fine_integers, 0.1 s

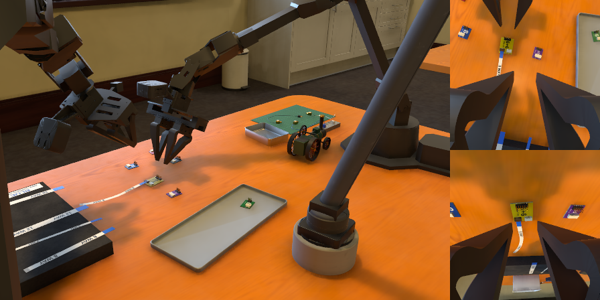R 389 -30 791, 2 52 -85, -100 7 1, 25. L 359 83 871, -5 -52 -85, -100 -1 6, 22. Camera -223 553 1182, 55 -72 -41, -79 -61 1
38893,-3020,79075,-18417,19773,5327,2454,35894,8350,87076,19147,-18609,4779,2196

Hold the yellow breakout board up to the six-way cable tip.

39037,-4139,82164,-18378,19753,5308,2441,35910,8324,87070,19145,-18609,4785,2196
